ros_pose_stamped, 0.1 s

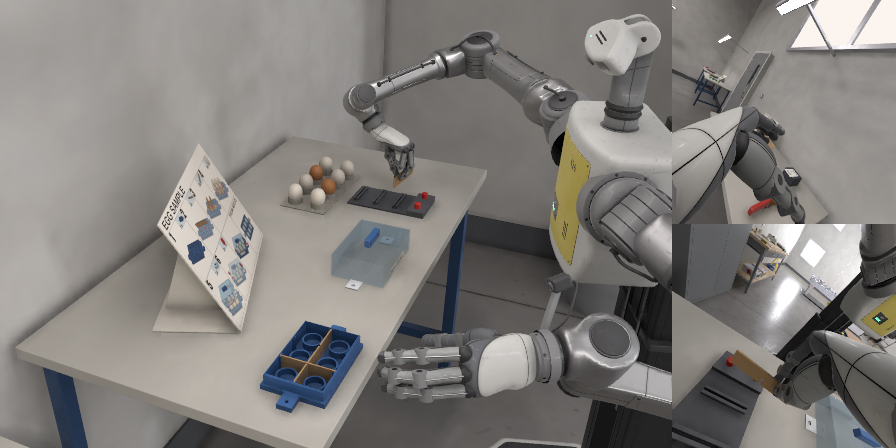R 453 -496 123, -7 3 -100, -93 36 7, 0, tips 17 43 134, 25 57 135, 8 56 135, -11 45 62. L 430 577 374, 89 -37 -26, -44 -86 -27, 104, tips 9 10 133, 25 -112 135, 7 -113 135, -11 -113 131. Base. Camera 460 1280 936, 8 -87 -48, -100 -10 1
right_pose: {position: {x: 0.4525, y: -0.4964, z: 0.1228}, orientation: {x: 0.564, y: -0.825, z: -0.031, w: 0.021}}
right_gripper: {position: 0.0000}
right_thumb: {thumb_x: 0.0173, thumb_y: 0.0428, thumb_z: 0.1338}
right_index: {index_x: 0.0247, index_y: 0.0573, index_z: 0.1352}
right_middle: {middle_x: 0.0079, middle_y: 0.0558, middle_z: 0.1353}
right_ring: {ring_x: -0.0111, ring_y: 0.0448, ring_z: 0.0616}
left_pose: {position: {x: 0.4295, y: 0.5767, z: 0.3738}, orientation: {x: 0.750, y: -0.264, z: 0.606, w: 0.033}}
left_gripper: {position: 0.1037}
left_thumb: {thumb_x: 0.0088, thumb_y: 0.0099, thumb_z: 0.1331}
left_index: {index_x: 0.0249, index_y: -0.1125, index_z: 0.1348}
left_middle: {middle_x: 0.0065, middle_y: -0.1126, middle_z: 0.1353}
left_ring: {ring_x: -0.0114, ring_y: -0.1132, ring_z: 0.1313}
base: {forward: 0.0000, left: 0.0000, turn_left: 0.000}

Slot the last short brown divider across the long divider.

right_pose: {position: {x: 0.4484, y: -0.4466, z: 0.1467}, orientation: {x: 0.517, y: -0.855, z: -0.037, w: 0.023}}
right_thumb: {thumb_x: 0.0192, thumb_y: 0.0607, thumb_z: 0.1267}
right_index: {index_x: 0.0232, index_y: 0.0493, index_z: 0.1316}
right_middle: {middle_x: 0.0057, middle_y: 0.0468, middle_z: 0.1305}
right_ring: {ring_x: -0.0111, ring_y: 0.0463, ring_z: 0.0604}
left_pose: {position: {x: 0.4298, y: 0.5772, z: 0.3733}, orientation: {x: 0.750, y: -0.263, z: 0.606, w: 0.033}}
left_middle: {middle_x: 0.0065, middle_y: -0.1125, middle_z: 0.1353}
base: {forward: 0.0000, left: 0.0001, turn_left: 0.000}
